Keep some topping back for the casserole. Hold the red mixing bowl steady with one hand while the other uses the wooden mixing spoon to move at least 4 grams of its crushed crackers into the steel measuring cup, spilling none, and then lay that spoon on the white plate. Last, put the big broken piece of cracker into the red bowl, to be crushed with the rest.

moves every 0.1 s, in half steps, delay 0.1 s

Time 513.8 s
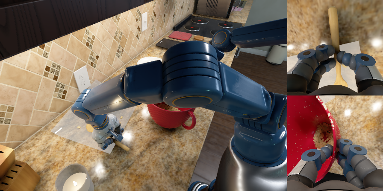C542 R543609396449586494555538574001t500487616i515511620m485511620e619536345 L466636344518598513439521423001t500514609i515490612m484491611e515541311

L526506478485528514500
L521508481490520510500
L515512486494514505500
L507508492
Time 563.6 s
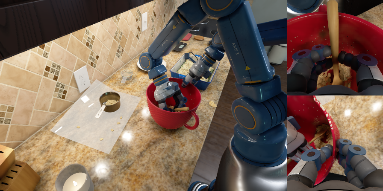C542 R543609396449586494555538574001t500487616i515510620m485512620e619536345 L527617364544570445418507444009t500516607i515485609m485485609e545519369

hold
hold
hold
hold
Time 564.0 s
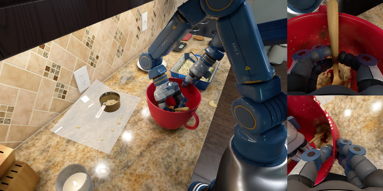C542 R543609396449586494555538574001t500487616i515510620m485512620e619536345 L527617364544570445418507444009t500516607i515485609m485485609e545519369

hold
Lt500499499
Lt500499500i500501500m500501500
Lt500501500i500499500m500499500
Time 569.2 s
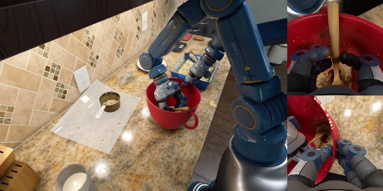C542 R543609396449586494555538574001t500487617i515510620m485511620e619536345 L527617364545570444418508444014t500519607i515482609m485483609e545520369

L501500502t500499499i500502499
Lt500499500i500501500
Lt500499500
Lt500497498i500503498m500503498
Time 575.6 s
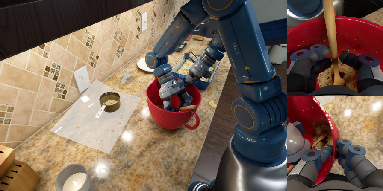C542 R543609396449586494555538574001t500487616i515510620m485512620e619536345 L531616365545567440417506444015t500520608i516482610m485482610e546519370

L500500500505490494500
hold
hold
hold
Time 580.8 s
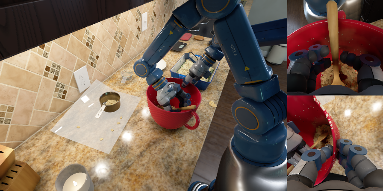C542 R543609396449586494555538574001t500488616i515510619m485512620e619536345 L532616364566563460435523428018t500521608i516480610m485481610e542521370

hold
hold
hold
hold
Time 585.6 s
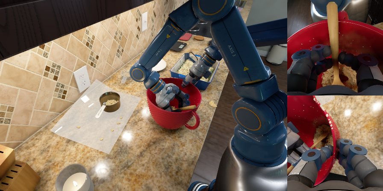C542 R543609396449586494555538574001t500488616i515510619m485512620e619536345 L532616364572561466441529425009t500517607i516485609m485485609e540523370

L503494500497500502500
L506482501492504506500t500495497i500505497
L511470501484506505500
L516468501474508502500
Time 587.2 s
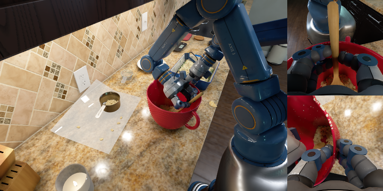C542 R543609396449586494555538574001t500488616i515510619m485512620e619536345 L539609363563545437430498428008t500516607i516485608m485485609e545523374

L497518502509500508500
L493518508516500518500
L490516510518500519500
L487516513516500518500
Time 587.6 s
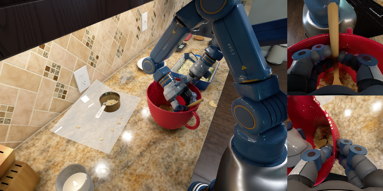C542 R543609396449586494555538574001t500488616i515510619m485512620e619536345 L538613364560553440430498429008t500516607i516485608m485485609e545522373

L484516515515500516500
L482514516514500515500
L482512516513500513500
L484508515511500511500
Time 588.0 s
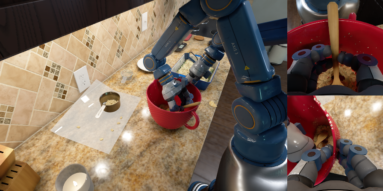C542 R543609396449586494555538574001t500488616i515511619m485512620e619536345 L535617367552567447430497428008t500516607i516485608m485485609e546519370

Rm500496499 L489498511513500513500
L494488505515500516500
L498484501516500518500
L497482500516500518500i499503499
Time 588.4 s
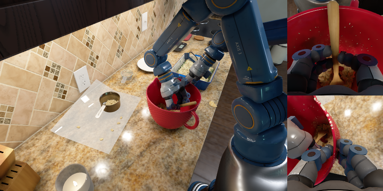C542 R543609396449586494555538574001t500488616i515511620m485512621e619536345 L532617370545577454431497428006t500515606i516486608m485486608e548516364

L498482501515500516500m500503499
L500482500515500516500t500497499i500503499m500503499
L500482500515500516500
L502480499515500516500
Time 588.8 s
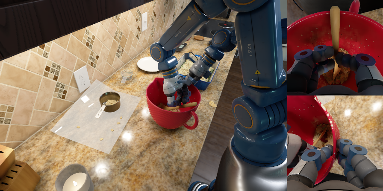C542 R543609396449586494555538574001t500488616i515511620m485512621e619536345 L532613370534587464431497428000t500512604i515489607m485490607e551510350

L503484498511500514500t500500504i500502505m500502505
L502494499506500508500t500499504i500502505m500502505
Lt500498503i500503504m500503504
L498500501t500500501i500500501m500500501
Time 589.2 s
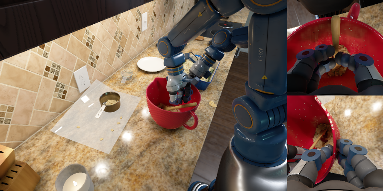C542 R543609396449586494555538574001t500487616i515511620m485512621e619536345 L532610369525593472431496427000t500511607i515491610m485491610e553508339

L500500500t500498498i500503499m500502499
Lt500495496i500505497m500505497
Lt500494495i500506496m500506496
hold
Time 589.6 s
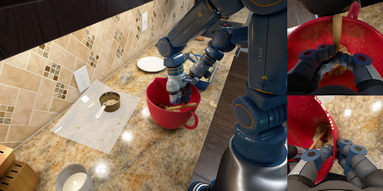C542 R543609396449586494555538574001t500487616i515511620m485512621e619536345 L532610369525593472432497427000t500509607i515493611m485493611e553508339

R500500500 Lt500497499i500502499m500503498
Lt500500502i500499501m500499501
hold
hold
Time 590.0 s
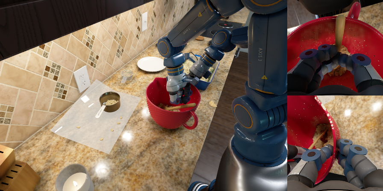C542 R543609396449586494555538574001t500487616i515511620m485512621e619536345 L532610369525593472432496427000t500507606i516495610m485495610e553508339

Lm500501499
Lm500501499
hold
hold
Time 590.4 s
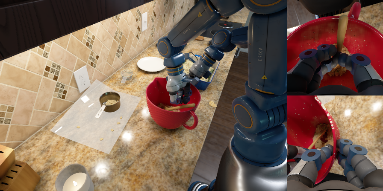C542 R543609396449586494555538574001t500487616i515511620m485512621e619536345 L532610370525593472432496427000t500507607i516494611m485494611e553508339

hold
hold
hold
hold
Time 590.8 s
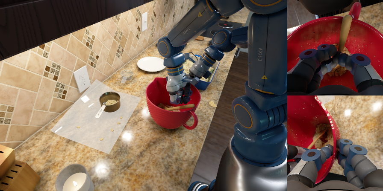C542 R543609396449586494555538574001t500487616i515511620m485512621e619536345 L532610370525593472432496427000t500507607i516494611m485494611e553508339

hold
hold
hold
hold
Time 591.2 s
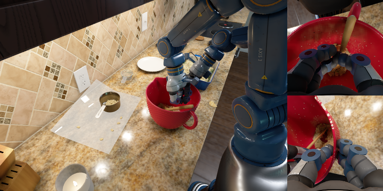C542 R543609396449586494555538574001t500487616i515511620m485512621e619536345 L532610370525593472432496427000t500507607i516494611m485494611e553508339

hold
hold
hold
hold
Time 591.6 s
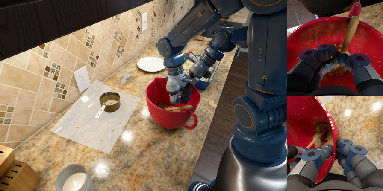C542 R543609396449586494555538574001t500487616i515511620m485512621e619536345 L532610370525593472432496427000t500507607i516494611m485494611e553508339

hold
hold
hold
hold
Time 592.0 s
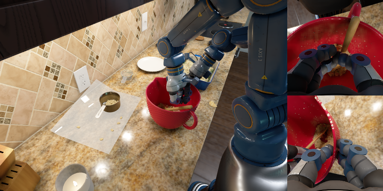C542 R543609396449586494555538574001t500487616i515511620m485512621e619536345 L532610370525593472432496427000t500507607i516494611m485494611e553508339

hold
hold
hold
hold
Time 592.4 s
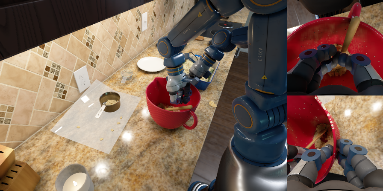C542 R543609396449586494555538574001t500487616i515511620m485512621e619536345 L532610370525593472432496427000t500507607i516494611m485494611e553508339

hold
hold
hold
hold
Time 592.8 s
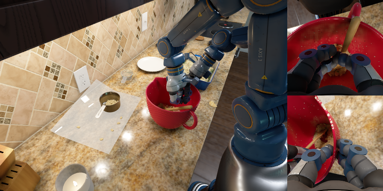C542 R543609396449586494555538574001t500487616i515511620m485512621e619536345 L532610370525593472432496427000t500507607i516494611m485494611e553508339

hold
hold
hold
hold
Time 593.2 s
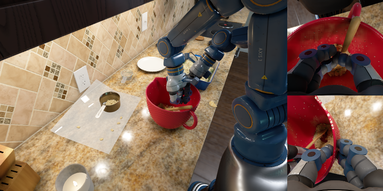C542 R543609396449586494555538574001t500487616i515511620m485512621e619536345 L532610370525593472432496427000t500507607i516494611m485494611e553508339

Rt500506497m500496498
hold
hold
hold
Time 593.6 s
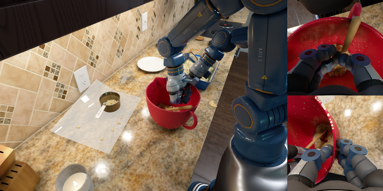C542 R543609396449586494555538574001t500487616i515511620m485511620e619536345 L532610370525593472432496427000t500507607i516494611m485494611e553508339

hold
hold
hold
hold
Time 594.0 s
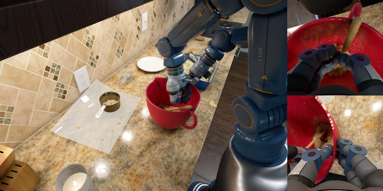C542 R543609396449586494555538574001t500487616i515511620m485511620e619536345 L532610370525593472432496427000t500507607i516494611m485494611e553508339

hold
hold
hold
hold
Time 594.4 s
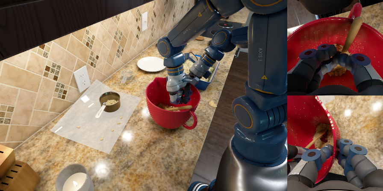C542 R543609396449586494555538574001t500487616i515511620m485511620e619536345 L532610370525593472432496427000t500507607i516494611m485494611e553508339

hold
hold
hold
hold
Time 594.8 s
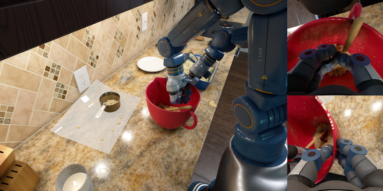C542 R543609396449586494555538574001t500487616i515511620m485511620e619536345 L532610370525593472432496427000t500507607i516494611m485494611e553508339

hold
hold
hold
hold
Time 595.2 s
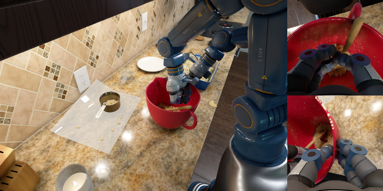C542 R543609396449586494555538574001t500487616i515511620m485511620e619536345 L532610370525593472432496427000t500507607i516494611m485494611e553508339

hold
hold
hold
hold
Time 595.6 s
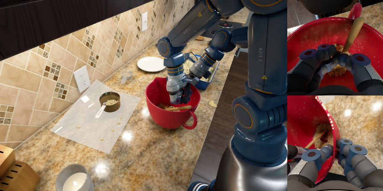C542 R543609396449586494555538574001t500487616i515511620m485511620e619536345 L532610370525593472432496427000t500507607i516494611m485494611e553508339

hold
hold
hold
hold
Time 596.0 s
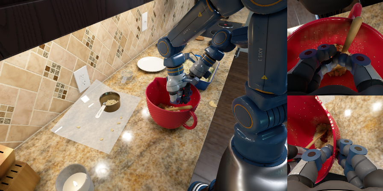C542 R543609396449586494555538574001t500487616i515511620m485511620e619536345 L532610370525593472432496427000t500507607i516494611m485494611e553508339

hold
hold
hold
hold
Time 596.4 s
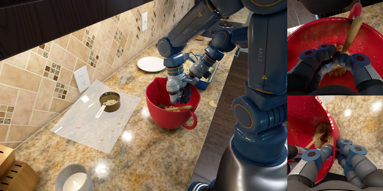C542 R543609396449586494555538574001t500487616i515511620m485511620e619536345 L532610370525593472432496427000t500507607i516494611m485494611e553508339

hold
hold
hold
hold
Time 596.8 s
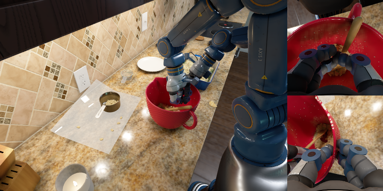C542 R543609396449586494555538574001t500487616i515511620m485511620e619536345 L532610370525593472432496427000t500507607i516494611m485494611e553508339

hold
hold
hold
hold
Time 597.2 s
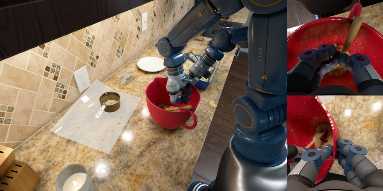C542 R543609396449586494555538574001t500487616i515511620m485511620e619536345 L532610370525593472432496427000t500507607i516494611m485494611e553508339

hold
hold
hold
hold
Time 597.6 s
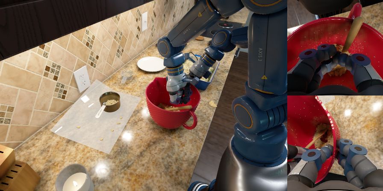C542 R543609396449586494555538574001t500487616i515511620m485511620e619536345 L532610370525593472432496427000t500507607i516494611m485494611e553508339

hold
hold
hold
hold
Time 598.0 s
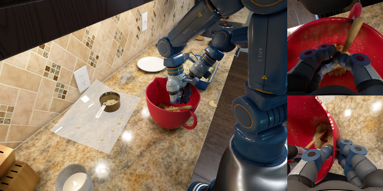C542 R543609396449586494555538574001t500487616i515511620m485511620e619536345 L532610370525593472432496427000t500507607i516494611m485494611e553508339

hold
hold
hold
hold
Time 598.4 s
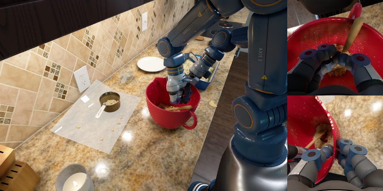C542 R543609396449586494555538574001t500487616i515511620m485511620e619536345 L532610370525593472432496427000t500507607i516494611m485494611e553508339

hold
hold
hold
hold
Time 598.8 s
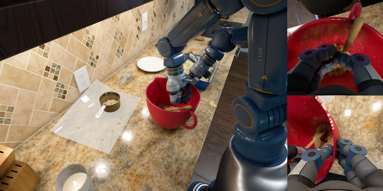C542 R543609396449586494555538574001t500487616i515511620m485511620e619536345 L532610370525593472432496427000t500507607i516494611m485494611e553508339

hold
hold
hold
hold
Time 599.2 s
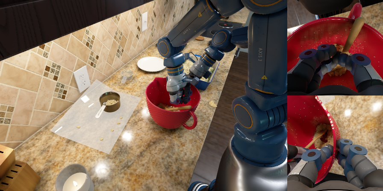C542 R543609396449586494555538574001t500487616i515511620m485511620e619536345 L532610370525593472432496427000t500507607i516494611m485494611e553508339

hold
hold
hold
hold
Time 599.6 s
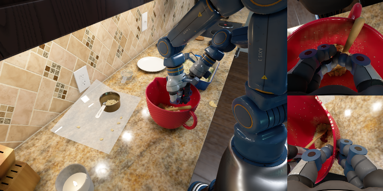C542 R543609396449586494555538574001t500487616i515511620m485511620e619536345 L532610370525593472432496427000t500507607i516494611m485494611e553508339

L496500501496504498500t500501500m500500499
L490500500492510493500t500507501i500494500m500494500
L484502499486516488500t500511501i500488499m500489500
L480504498482520486500t500513501i500488498m500485499
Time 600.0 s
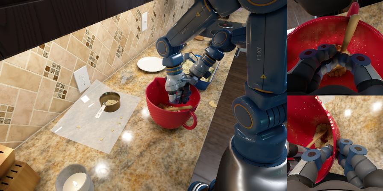C542 R543609396449586494555538574001t500487616i515511620m485511620e619536345 L531610370526591468429496430000t500508607i516493611m484493611e552508342

L479506499481522485500t500512500i500489499
L476504498481522485500i500492500
L476504498481522485500
L478504497481520485500
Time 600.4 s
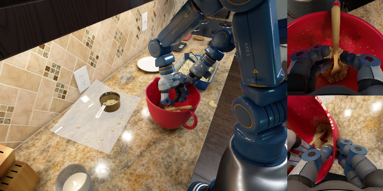C542 R543609396449586494555538574001t500487616i515511620m485511620e619536345 L526611369530582451418496443019t500522608i516481609m484480609e550512357

L480506498483520485500
L484508495486518488500
L493514488489510493500
L502516483495504496500
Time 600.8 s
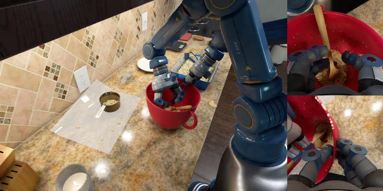C542 R543609396449586494555538574001t500487616i515511620m485511620e619536345 L522612369530571437410498456023t500524608i516478609m484478610e547518369

L506510488
hold
L500500500
hold
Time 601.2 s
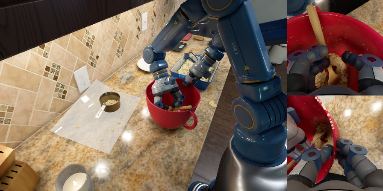C542 R543609396449586494555538574001t500487616i515511620m485511620e619536345 L522615366530569434409499458023t500524608i516478609m484478610e547519370

hold
hold
hold
hold
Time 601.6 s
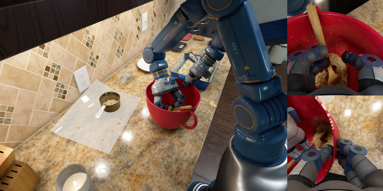C542 R543609396449586494555538574001t500487616i515511620m485511620e619536345 L522615366530569434409499458023t500524608i516478609m484478610e547519370

hold
hold
hold
hold
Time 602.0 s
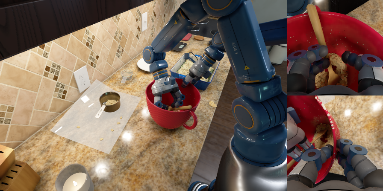C542 R543609396449586494555538574001t500487616i515511620m485511620e619536345 L522615366530570435409499458023t500524608i516478609m484478610e547519370

hold
hold
hold
hold
